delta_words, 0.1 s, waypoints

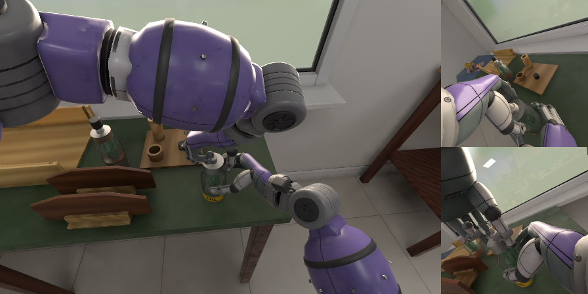R -12 411 293, -89 45 4, 4 0 100, 53, tips 15 12 124, 21 79 125, 4 81 126, -12 78 122. L -18 353 292, 0 100 0, 92 0 -38, 56, tips 15 -11 124, 23 -82 125, 6 -82 125, -10 -40 66. Base. Camera 484, 0 73 69, 100 0 0

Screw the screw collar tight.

R left 1 down 3 tipright 1 close 15t502542487i499476495m500488497r501495499 L right 1 up 1 tipaway 0 close 10t500495500i500506500m500506500r500500499 B500500500
